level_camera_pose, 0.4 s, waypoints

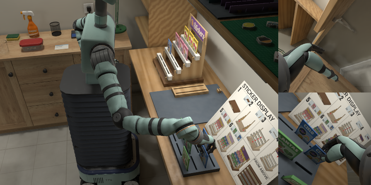R 267 890 738, 7 100 1, 98 -7 19, 11, tips 12 28 105, 18 52 106, 3 52 106. L -194 1115 1717, 45 82 35, -64 57 -51, 81, tips 13 10 103, 18 -89 104, 3 -90 105. Base. Camera 1844, 0 62 79, 100 1 0
R567723435507600501598493519011t500500500i500500500m500500500 L451779679545582535436557449081t500500500i500500500m500500500 B500500500

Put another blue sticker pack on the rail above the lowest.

R567722435507600501598493519002t501506499i500498500m500498500
